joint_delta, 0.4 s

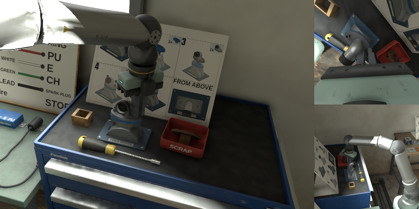R joints 39 20 3 83 -1 77 -83, 462 -309 99, 0 0 -100, 73 -68 0, 9. Torso joints 431. Camera -94 -447 522, 81 13 -57, 23 -97 11

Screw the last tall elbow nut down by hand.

R438501417500529500987491
